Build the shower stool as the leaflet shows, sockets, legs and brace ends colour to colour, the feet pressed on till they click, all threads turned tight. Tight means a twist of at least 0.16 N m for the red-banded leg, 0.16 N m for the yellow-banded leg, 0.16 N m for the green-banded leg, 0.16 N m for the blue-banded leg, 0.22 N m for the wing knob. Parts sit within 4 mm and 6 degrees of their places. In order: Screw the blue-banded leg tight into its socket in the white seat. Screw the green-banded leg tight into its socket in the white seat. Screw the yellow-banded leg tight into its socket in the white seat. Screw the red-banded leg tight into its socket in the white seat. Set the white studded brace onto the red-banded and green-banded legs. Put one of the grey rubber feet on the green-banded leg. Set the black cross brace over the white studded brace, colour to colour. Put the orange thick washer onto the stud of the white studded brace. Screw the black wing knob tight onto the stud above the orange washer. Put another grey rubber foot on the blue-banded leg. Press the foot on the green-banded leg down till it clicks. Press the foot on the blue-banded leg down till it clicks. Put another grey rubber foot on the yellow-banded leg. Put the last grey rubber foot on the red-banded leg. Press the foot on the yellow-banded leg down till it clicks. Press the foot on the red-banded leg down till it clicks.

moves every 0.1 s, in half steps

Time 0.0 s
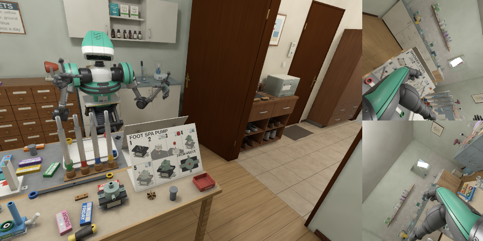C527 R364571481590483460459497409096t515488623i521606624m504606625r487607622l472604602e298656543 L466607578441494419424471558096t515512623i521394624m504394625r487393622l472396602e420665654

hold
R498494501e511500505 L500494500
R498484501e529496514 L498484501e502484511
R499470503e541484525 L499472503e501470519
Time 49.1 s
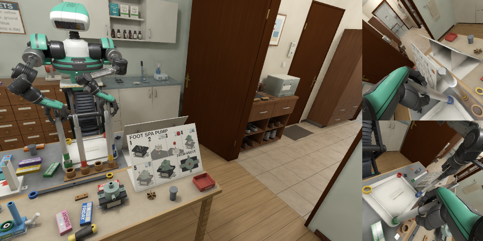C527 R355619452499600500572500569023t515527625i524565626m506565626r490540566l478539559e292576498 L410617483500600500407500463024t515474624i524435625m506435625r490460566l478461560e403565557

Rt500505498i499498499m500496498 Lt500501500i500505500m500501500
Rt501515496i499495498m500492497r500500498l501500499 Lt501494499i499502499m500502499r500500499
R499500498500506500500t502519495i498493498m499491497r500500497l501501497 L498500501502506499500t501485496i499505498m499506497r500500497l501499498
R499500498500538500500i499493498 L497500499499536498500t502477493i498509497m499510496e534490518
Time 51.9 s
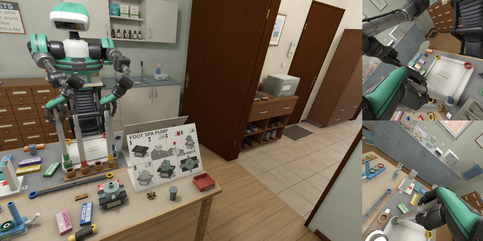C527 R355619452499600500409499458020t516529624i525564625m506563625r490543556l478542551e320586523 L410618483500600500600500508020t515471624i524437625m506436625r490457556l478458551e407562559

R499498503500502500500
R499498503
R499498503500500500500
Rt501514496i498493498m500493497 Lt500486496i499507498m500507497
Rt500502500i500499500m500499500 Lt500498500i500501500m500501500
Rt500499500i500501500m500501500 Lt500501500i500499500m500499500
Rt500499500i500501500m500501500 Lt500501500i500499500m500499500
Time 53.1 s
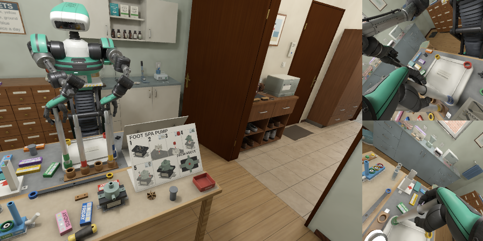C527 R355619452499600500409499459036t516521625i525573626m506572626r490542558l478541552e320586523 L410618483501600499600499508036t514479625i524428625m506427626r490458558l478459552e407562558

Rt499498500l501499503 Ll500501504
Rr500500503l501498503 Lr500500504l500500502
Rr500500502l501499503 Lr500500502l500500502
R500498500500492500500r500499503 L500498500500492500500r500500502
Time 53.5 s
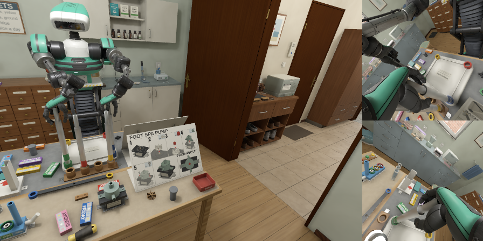C527 R355619452499600500409499459040t515519625i524575626m506574626r490541563l479539556e320586523 L410618483501600499600499508040t514481625i524426625m506425626r490459563l478460556e407562558

R500498500500472500500m500500499e477530501 L500498500500472500500
R498498501500454500500l500500501e456550496 L500500500500454500500r500500502l501500501
R499498503500446500500l500500501e444552489 L499498503500444500500r500501501
R498500501500434500500e426550475 L498500501498432501500l500500501
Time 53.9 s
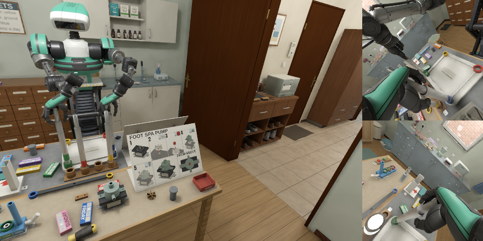C527 R355619452499600499423499436040t515519625i524575626m506574625r490540566l479539559e313594522 L410618483501600500594499535041t514481625i524426625m506425626r490459566l479460558e418565569

R499500498500416500500e404546466 L500498500498414501500
R498502501501406502500 L500498500498404501500l500501501
R499500503503404501500e407534481 L498498501498404501500
R500498500502408499500e401516468 L498498501498408501500
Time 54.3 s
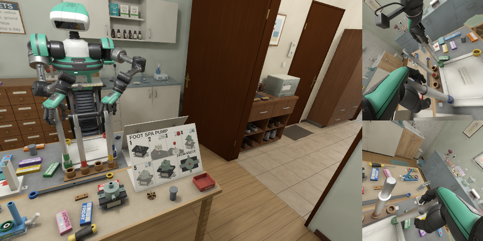C527 R355619452499600500476499403040t515519625i524575626m506574625r490540566l479539559e294603517 L410618483501600500555499584041t514481625i524426625m506425626r490460566l478461560e430563584

R500500500502412499500 L498498501498412501500
R499500498502416499500e422502480 L499498498498412501500
R499500498502414499500 L499498498500410500500
R499500498502410499500 L499498498500408500500
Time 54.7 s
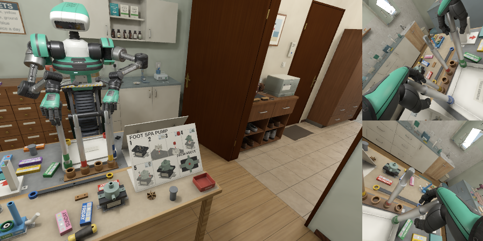C527 R355619452498600500537501407040t515519625i524575626m506574625r490540566l479539559e278603512 L410618483501600500496500600041t514481625i524426625m506425626r490460566l478461560e432559588

R499500498501406497500 L499500498500404500500
R499500498501402497500 L502500499500398500500
R498498497500400500500 L502500499500396500500
R498498497500400500500 L502500499500394500500
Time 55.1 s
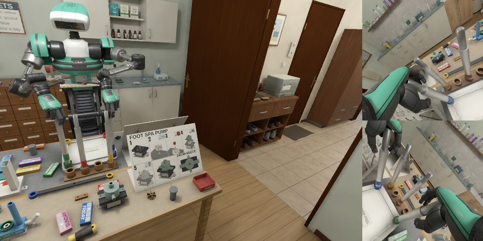C527 R355619453499600500583501444040t515519625i524575626m506574625r490540566l479539559e271600508 L409618483500600500440500580041t514481625i524426625m506425626r490460566l478461560e428560579

R498498497502400499500 L500500500502396499500e444508427
R498498497502398499500 L500500500502396499500
R501498497502398499500 L500498500502396499500
R502498499502400499500 L498502501503396501500e417508428
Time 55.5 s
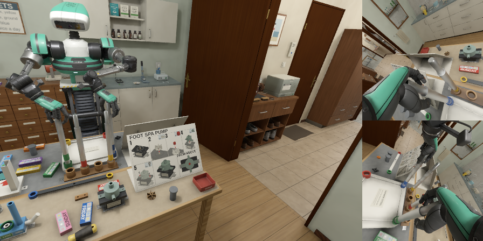C527 R355619452499600500598501522040t515519625i524575626m506574625r490540566l479539559e277590502 L410618483500600498401501510041t514481625i524426625m506425626r490460566l478461560e415562565

R501498502502408499500 L498502504503406501500
R500498500500420500500 L498500504503418501500
R500498500498430501500 L498500504501430502500
R500498500498456501500 L498500504500454500500
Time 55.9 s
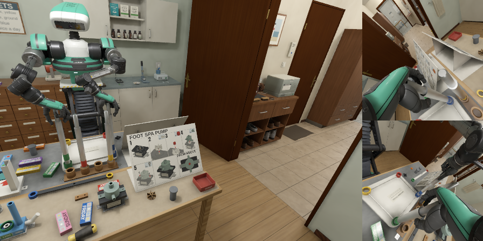C527 R355619452499600500573500568040t515519625i524575626m506574625r490540566l479539559e293574498 L410618483500600500410500457041t514481625i524426625m506425626r490460566l478461560e400563554

R498498501500482500500
hold
hold
hold
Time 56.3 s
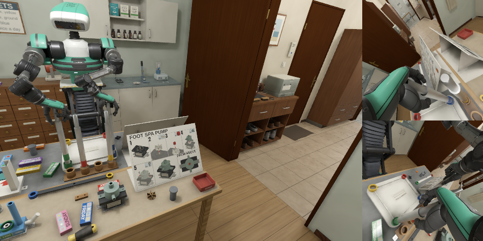C527 R355619452499600500563500578040t515519625i524575626m506574625r490540566l479539559e296570498 L410618483501600499417500445041t514481625i524426625m506425626r490460566l478461560e397564553

hold
hold
L501498497
hold
hold
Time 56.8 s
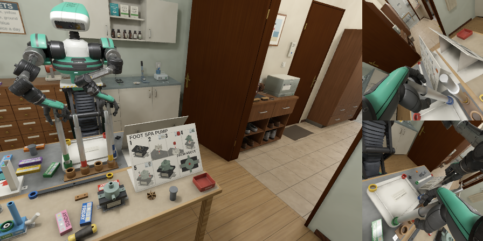C527 R355619452499600500563500578040t515519625i524575626m506574625r490540566l479539559e296570498 L410618483501600499416500445041t514481625i524426625m506425626r490460566l478461560e397563553

hold
R501500497t500503500i500497500m500498500 Lt501497500i500503500m500503500
R502500496t500506500i500494500m500495500 L500500500t501494500i500505500m500506500
Li500505500
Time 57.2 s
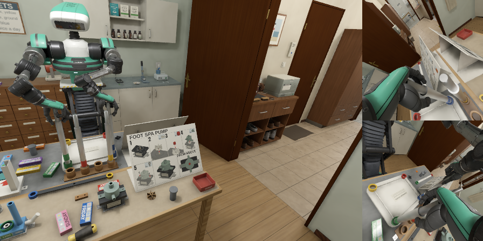C527 R355619452499600500563500578035t515522625i524572626m506572625r490540566l479539559e298569498 L410618483501600499416500445035t515478625i524428625m506428626r490460566l478461560e397563553

Rt500505500i500494500m500496500 Lt500495500i500505500m500506500
Rt500505500i500494500m500495500 Lt500495500i500505500m500506500
Rt500500499i500494500 Lt500495500i500505500m500506500
Rt500499500i500494500m500495501 Lt500495500i500506500m500501500
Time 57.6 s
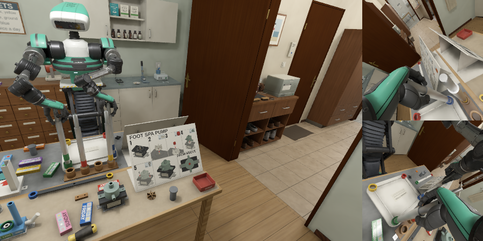C527 R355619452499600500563500578024t515526624i524564626m506565625r490540566l479539559e298569498 L410618483501600500416500445023t515473625i524435626m506434626r490460566l478461560e396563553

Ri500499500m500495501 Lt500500499i500503500m500501499
Rm500495500 Lt501488497i499505498m500507497r500500499l501500499
R499500498500504500500t500507498i499495498m500497498 L500500500501504502500t502477492i498509496m500512495r500500497l501500497
R499500498500526500500t501519495i498489497m499493496r500500498l500501498 L500500500501526502500i498509497
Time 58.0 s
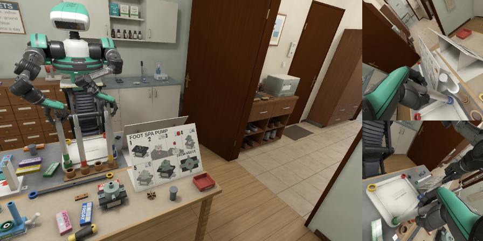C527 R355619452499600500565500576022t515526624i524562625m507563626r490540566l479539559e297569498 L410618483500600500415500447021t516471624i524436625m506436625r490460564l479461558e397563553

R499500498500548500500t502523493i498488496m499491495r500500497l501500497 L500500500500548500500r500500497l501500497
R497498499500564500500t503524492i498487496m499489495r500500497l501500497 L498498501499564498500i499510497r500500497
R499498498500578500500t504526491i497485495m500487494r500500497l501500498e416572511 L500498500500578500500t501478493i499511497m500512496r500500497l501499498e570490547
R500500500499592498500t504528490i497484495m500486494r500500497l500500498 L500498500500592500500t500478493r500500497l500500498
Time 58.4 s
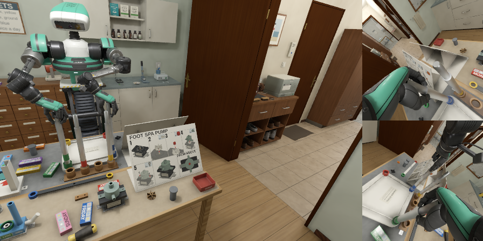C527 R355619451499600500590501544020t514528624i524562626m506563625r490540562l479539556e283584499 L409618482500600500401500486020t517471624i524436625m506436625r490460561l480461555e409563560

R501500502499598498500i497484494r500500497l500500498 L501498502500600500500t500475491i498512496m499513495r500500497l500500498
R498498501499600498500r500500497l500500498 L501500502500602500500t501472489i498513495m499514494r500499497l500500498e573486572
R500500500500600500500r500501497l500501498 L501500502500602500500t501471488i497514495l500499498
R500500500500600500500 L501500502501602502500
